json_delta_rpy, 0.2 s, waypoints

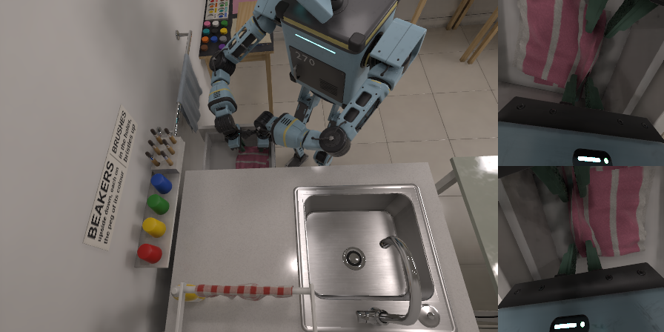R 446 -141 806, -15 19 -97, 75 66 1, 19. L 392 -68 806, 10 -11 -99, -75 -67 0, 16. Base. Camera 858 438 1975, -27 -37 -89, -66 75 -11

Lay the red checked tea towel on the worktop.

{"right": {"position": {"x": -1.8, "y": -2.4, "z": 14.0}, "grip": 0.14}, "left": {"position": {"x": -1.2, "y": -1.6, "z": 14.0}, "rotation": {"roll": -0.1, "pitch": 0.0, "yaw": 0.1}}}
